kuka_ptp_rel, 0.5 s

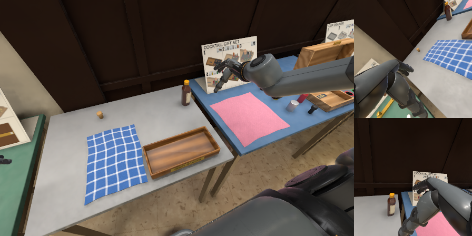R joints 10 126 -42 122 -3 -17 160, 556 -412 286, 45 27 -85, 79 -56 24, 96, tips 17 -13 122, 29 106 123, 6 107 125, -18 107 121. L joints -15 69 18 125 76 -66 -1, 479 390 217, 1 -1 -100, -91 41 -1, 96, tips 17 13 122, 29 -106 123, 6 -107 125, -18 -107 121. Torso joints 743. Base. Camera 122 -31 646, 61 -27 -74, -41 -91 0

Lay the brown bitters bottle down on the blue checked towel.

R: PTP_REL {A1 -2.35, A2 -28.68, A3 9.53, A4 -1.54, A5 5.37, A6 -24.87, A7 -10.27}
L: PTP_REL {A1 -0.03, A2 -0.06, A3 -0.01, A4 -0.15, A5 0.06, A6 0.06, A7 -0.19}
